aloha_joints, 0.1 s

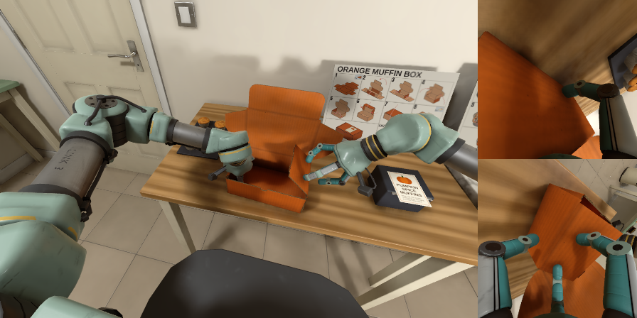R joints 80 45 -79 99 -94 71 124, 522 -97 102, 6 64 -76, 8 76 65, 66, tips 0 -40 143, 35 20 143, -35 21 143. L joints 90 30 -107 109 -153 89 139, 564 132 16, 50 6 -87, 18 97 17, 5, tips 0 16 132, 4 -6 132, -7 -5 132. Torso joints 285. Base. Head 14 44. Camera 99 19 525, 70 18 -69, 24 -97 0
[1.563, 0.531, -1.860, 1.904, -2.674, 1.548, 2.433, 0.04, 0.000, 0.016, 0.132, 0.004, -0.006, 0.132, -0.007, -0.005, 0.132, 1.391, 0.779, -1.387, 1.723, -1.638, 1.241, 2.167, 0.46, 0.000, -0.040, 0.143, 0.035, 0.020, 0.143, -0.035, 0.021, 0.143, 0.285, 0.000, 0.000, 0.000, 0.245, 0.766]

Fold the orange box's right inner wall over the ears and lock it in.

[1.523, 0.511, -1.905, 1.905, -2.798, 1.565, 2.518, 0.05, 0.000, 0.001, 0.121, -0.016, 0.009, 0.111, 0.014, 0.008, 0.112, 1.494, 0.637, -1.504, 1.690, -1.789, 1.341, 2.298, 0.46, 0.000, -0.040, 0.143, 0.036, 0.021, 0.144, -0.035, 0.020, 0.143, 0.284, 0.000, 0.000, 0.000, 0.245, 0.766]
